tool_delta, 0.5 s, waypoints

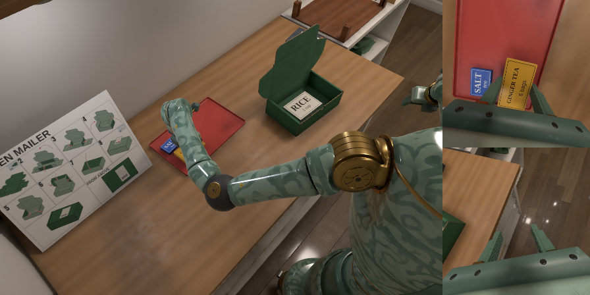R 660 847 794, 9 86 51, 98 1 -19, 60. L -113 943 681, 9 99 11, 75 1 -66, 56. Base. Camera 989, 0 81 59, 100 0 0

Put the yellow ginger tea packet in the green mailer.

R500500500 L570545452499500502490 B500500500
